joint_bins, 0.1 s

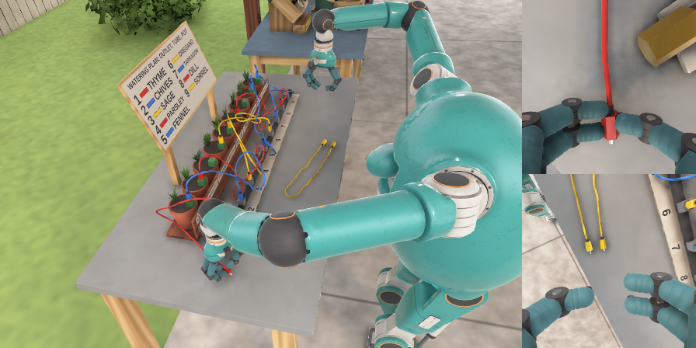R joints 51 103 -28 112 107 -93 50, 371 -423 225, 1 1 -100, 94 -35 0, 26, tips 0 -22 129, 12 21 131, -12 21 130. L joints 100 58 -106 85 -77 58 -84, 537 236 25, 3 -4 -100, -60 -80 1, 6, tips 0 13 128, 12 -9 129, -12 -11 130. Torso joints 469. Base. Camera 198 842 933, 25 -72 -65, -96 -25 -8

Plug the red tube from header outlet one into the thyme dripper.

128 128 128 128 128 128 128 53 128 128 128 128 128 128 128 128 128 129 147 134 145 130 119 126 0 128 128 128 128 128 128 128 128 128 128 128 128 128
